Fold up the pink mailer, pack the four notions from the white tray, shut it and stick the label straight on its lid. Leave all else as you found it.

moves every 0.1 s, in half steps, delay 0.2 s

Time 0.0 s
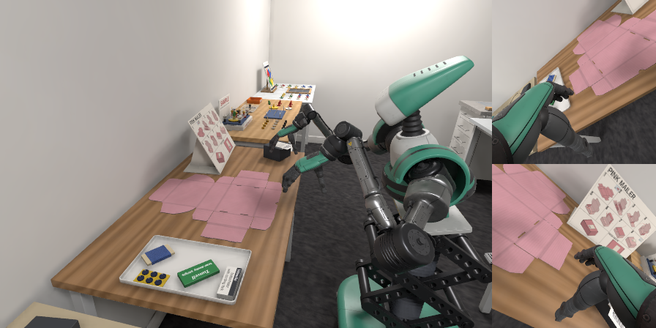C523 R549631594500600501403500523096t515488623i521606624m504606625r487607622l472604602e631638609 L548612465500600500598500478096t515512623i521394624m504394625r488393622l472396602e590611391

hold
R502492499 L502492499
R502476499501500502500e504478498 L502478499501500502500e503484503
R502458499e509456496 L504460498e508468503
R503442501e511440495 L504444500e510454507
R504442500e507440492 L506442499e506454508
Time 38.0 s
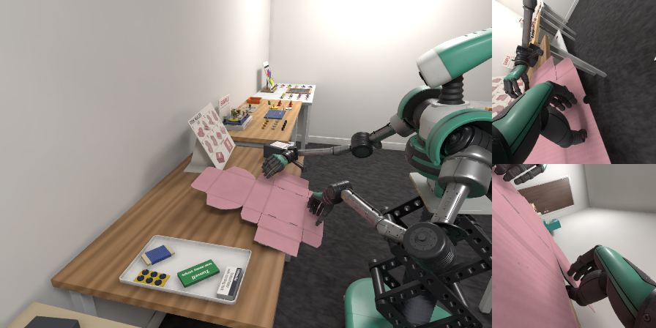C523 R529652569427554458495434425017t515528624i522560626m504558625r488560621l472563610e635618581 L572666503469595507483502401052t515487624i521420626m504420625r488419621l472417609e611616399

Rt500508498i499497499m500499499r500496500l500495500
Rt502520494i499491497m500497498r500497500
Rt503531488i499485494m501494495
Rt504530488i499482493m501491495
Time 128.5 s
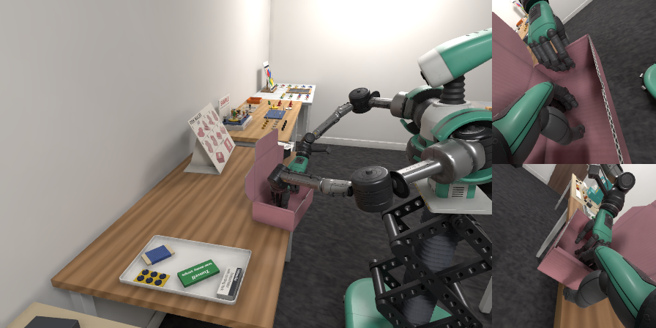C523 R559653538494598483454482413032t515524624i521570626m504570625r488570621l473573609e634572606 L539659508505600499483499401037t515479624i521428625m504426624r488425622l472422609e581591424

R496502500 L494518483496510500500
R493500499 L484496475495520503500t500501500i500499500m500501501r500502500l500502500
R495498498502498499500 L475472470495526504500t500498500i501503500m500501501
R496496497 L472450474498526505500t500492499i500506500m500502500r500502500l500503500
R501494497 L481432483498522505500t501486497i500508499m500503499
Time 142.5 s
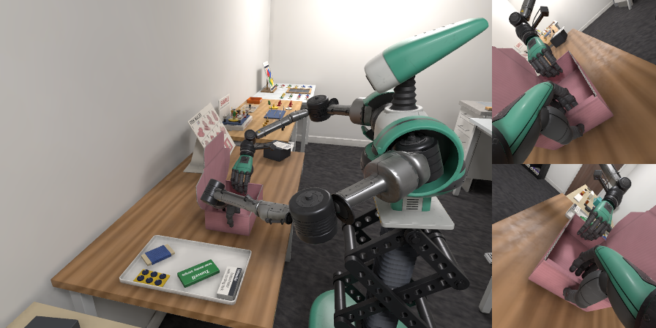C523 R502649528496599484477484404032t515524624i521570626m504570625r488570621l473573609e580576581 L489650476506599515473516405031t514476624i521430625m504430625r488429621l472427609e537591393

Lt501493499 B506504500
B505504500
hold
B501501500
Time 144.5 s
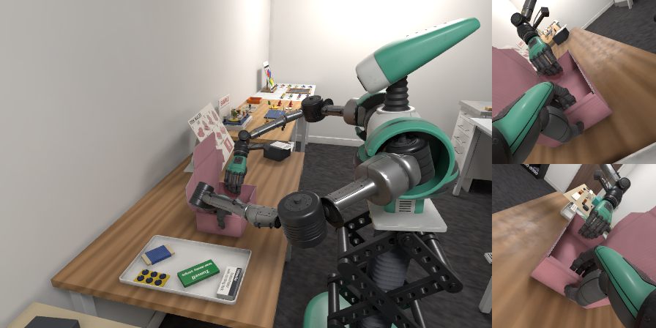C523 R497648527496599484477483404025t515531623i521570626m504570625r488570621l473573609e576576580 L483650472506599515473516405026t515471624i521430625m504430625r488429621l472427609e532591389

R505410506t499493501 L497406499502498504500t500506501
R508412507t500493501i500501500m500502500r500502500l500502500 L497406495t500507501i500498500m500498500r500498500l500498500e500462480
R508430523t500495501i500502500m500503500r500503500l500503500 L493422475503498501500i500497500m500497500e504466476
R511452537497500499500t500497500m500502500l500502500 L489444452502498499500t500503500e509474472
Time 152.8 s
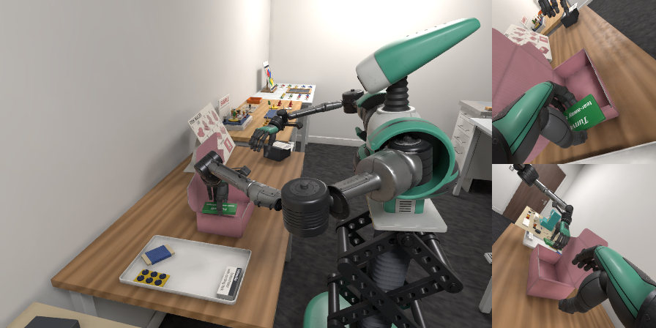C523 R520615550468582452454443432073t515503625i521590626m504591626r488591622l472593608e624571597 L482632476501600500488500401051t515488624i521423625m504422625r487422621l473426609e529580391

L526498612503512501500e481502586
L526498612503512501500
L525500603500512500500
L516498567
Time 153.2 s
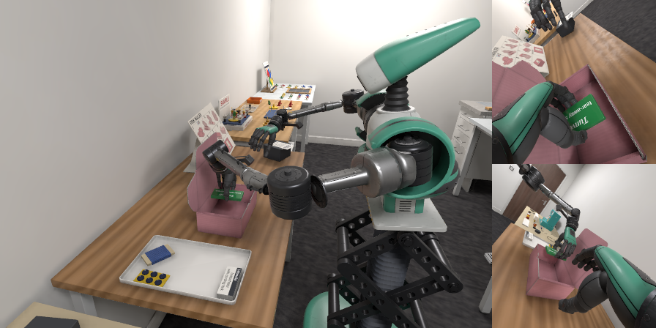C523 R520615550468582452454443432073t515503625i521590626m504591626r488591622l472593608e624571597 L487632498500600500480500402051t515488624i521423625m504422625r487422621l473426609e524581408

hold
L500498500
hold
Lt501486499m500504500r501501500
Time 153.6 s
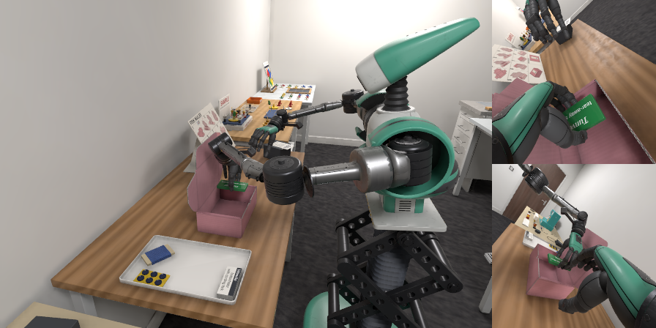C523 R520615550468582452454442432073t515503625i521590626m504591626r488591622l472593608e624571597 L490632510500600499476500403051t515488624i521423625m504422625r487422621l473426609e524581416

hold
L500508500
L500546500
L500590500e508538512
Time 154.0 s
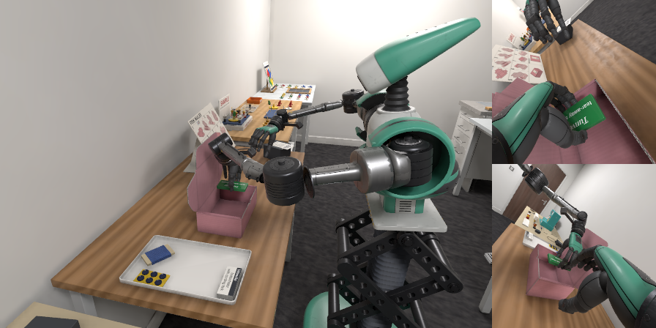C523 R520615550468582452454443432073t515503625i521590626m504591626r488591622l472593608e624571597 L490632510500600500476500403051t515488624i521423625m504422626r488422621l473426609e524581416

L500610500e511546515
L500600500e512544516
L501576502e511534515
L500550500t500489499i499506499m500503499r500501500
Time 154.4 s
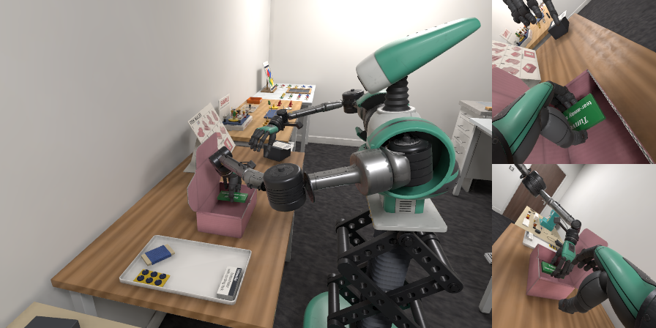C523 R520615550468582452454443432073t515503625i521590626m504591626r488591622l472593608e624571597 L490647510501600500476500403051t515488625i521423625m504422626r488422621l473426609e525587418

L500522500t500496500i500502500m500501500
Lt500501500i500499500m500499500r500499500l500499500
L500500500t500501500i500499500r500498500l500498500
Lt500502500i500498500m500498500r500497500l500497500
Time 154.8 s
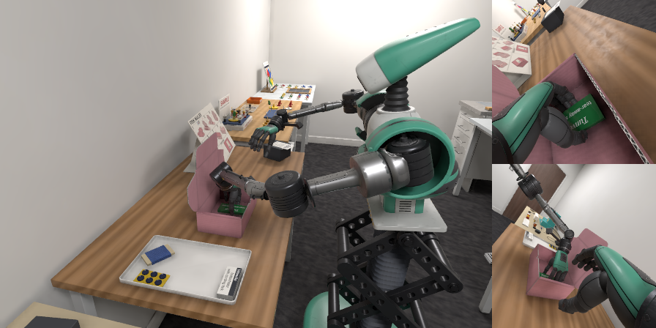C523 R520615550468582452454443432073t515503625i521590626m504591626r488591622l472593608e624571597 L490658510500600500476500403052t515489625i521422625m504422626r488422621l473426609e527593421

Lt500502500i500498500m500497500r500497500l500497500
Lt500505500i500494500m500492500r500494500l500494500
Lt500506500i500492500m500488500r500492500l501488500
Lt500503500i500493500m500488500l501490500
hold
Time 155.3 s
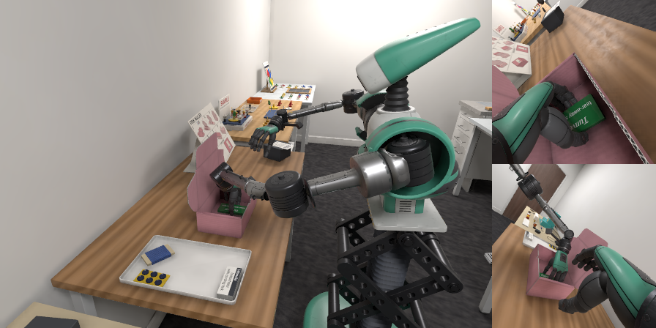C523 R520615550468582452454443432073t515503625i521590626m504591626r488591622l472593608e624571597 L490658510500600500476500403059t515492625i521419625m504419625r488418621l472422609e527593421

Lt500499500m501495499l500499500
Lm501498499l499498500
Lm501501500
Lm500504501
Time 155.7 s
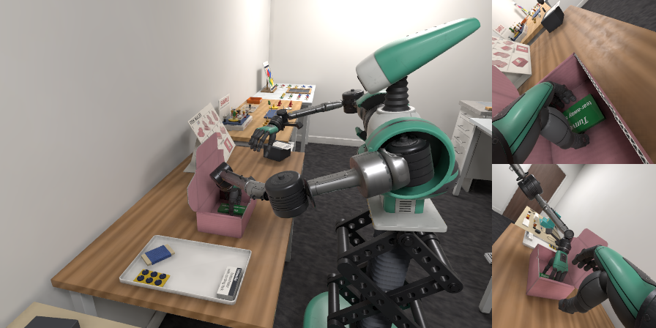C523 R520615550468582452454443432073t515503625i521590626m504591626r488591622l472593608e624571597 L490658510500600500476500403071t515495625i521412626m504407625r488411621l473411609e527593421

Lm500505501l500499500
hold
L499478498m499500500
L499442498t500495500i500503500m499500500
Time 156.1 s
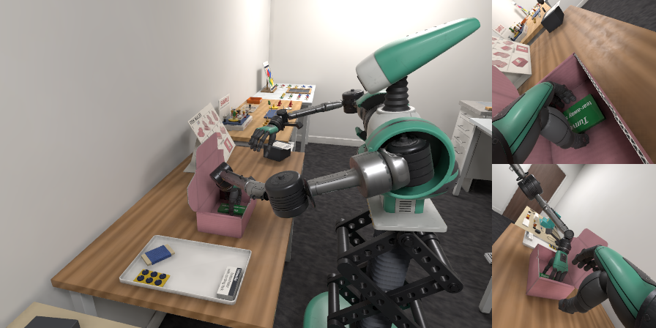C523 R520615550468582452454443432073t515503625i521590626m504591626r488591622l472593608e624571597 L490658510500600500476500403069t515495625i521412626m504410626r488411621l472410609e527593421

L499412498t500490500i500505500m500501500
L501402497t500489500i500506500m500503500e487454482
L497406484500498500500t500503500i500498500m500502500e489454472
L493414466500494500500e493458457
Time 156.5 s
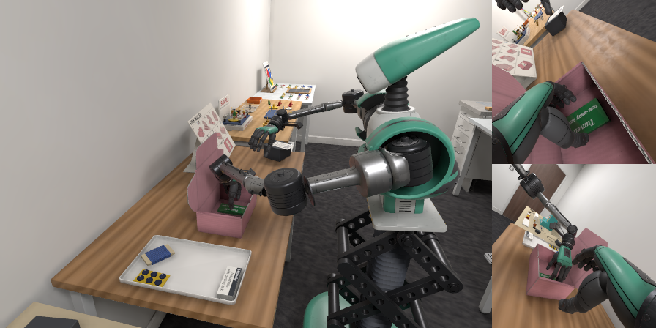C523 R520615550468582452454442432073t515503625i521590626m504591626r488591622l472593608e624571597 L490646510500600500476500403061t515489625i521415625m504411626r488411621l472410609e525586417

L485438436500486500500i500496500r500501500l500501500e499470432
L478468406499480498500e508482410
L475490386499476498500e518492398
L472500380499474498500e528496396
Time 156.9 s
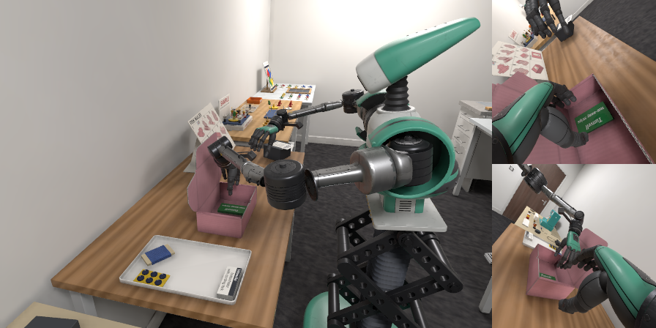C523 R520615550468582452454442432073t515503625i521590626m504591626r488591622l472593608e624571597 L488632503499600500480500402065t515493625i521413626m504412626r488411621l472410609e524580409

L472500380500474500500m500501500e532494403
L473502382500474500500e537494410
L475500381500474500500e542492416
L475498381499472498500e546492423
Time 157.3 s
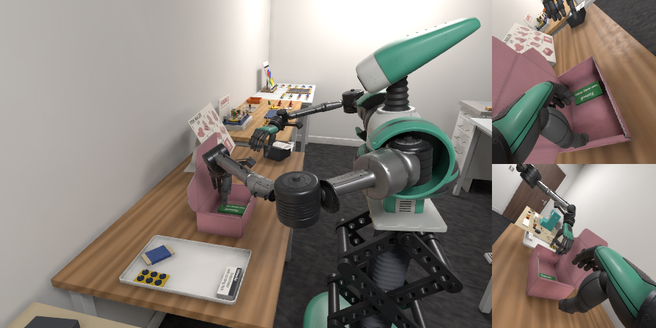C523 R520615550468582452454443432073t515503625i521590626m504591626r488591622l472593608e624571597 L482631477500600500500500400066t515494625i521413626m504413626r488412621l472411609e531579384

L481502381499464498500t500498500i500501500r500501500e554488422
L494504384499452498500t500493500i500503500m500502500
L507506393500442500500t500499500i500501500m500501500l500501500
L517506406500434500500t500495500i500503500m500502500
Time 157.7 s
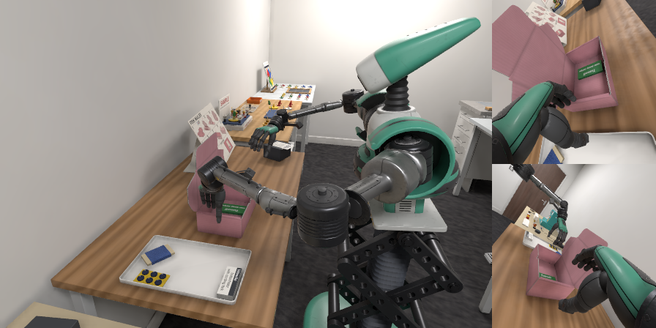C523 R520615550468582452454443432073t515503625i521590626m504591626r488591622l472593608e624571597 L478631456500600500519500402066t515494625i521413626m504413626r488412621l472411609e538577372

L524506416500432500500t500502500i500499500m500500499
L527506425500432500500t500502500
L529508431499432498500i500499500m500499500
L531506434499432498500
